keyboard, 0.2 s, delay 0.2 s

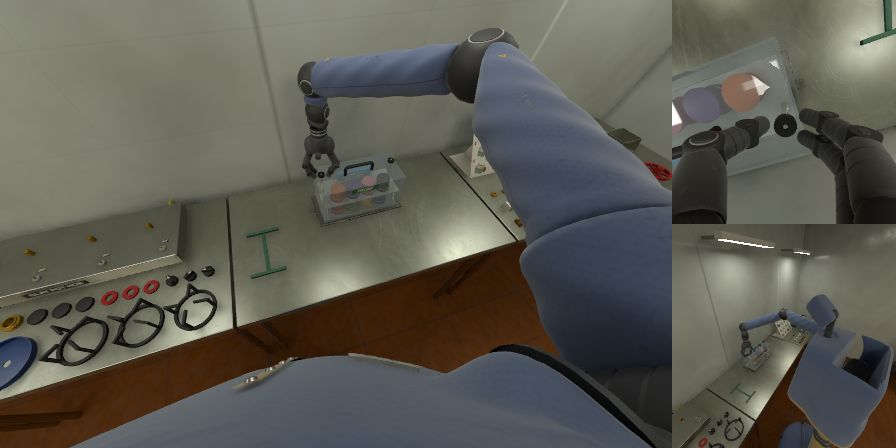R -61 676 744, 0 100 0, -100 0 8, 35, tips 0 -29 177, 15 28 178, -15 29 178. Base. Head -2 54. Camera 894, 0 81 58, 100 0 0

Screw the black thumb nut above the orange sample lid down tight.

> a1 r1 w1 q22
